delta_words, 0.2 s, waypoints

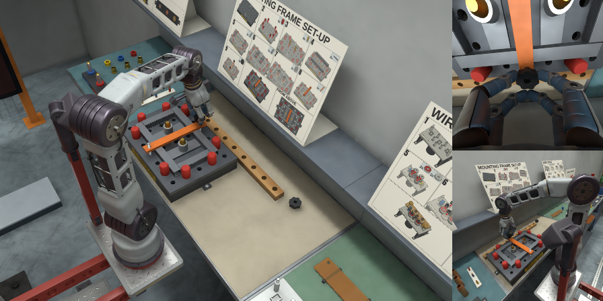R -80 1041 1136, 15 98 10, -52 -1 86, 27, tips 19 -21 146, 18 22 146, -18 5 141, -18 -6 141. Base. Camera 1161, 0 73 68, 100 0 0

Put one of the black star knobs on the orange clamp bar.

R down 2 open 1t500499500i500501500m500501500r500499500 B500500500
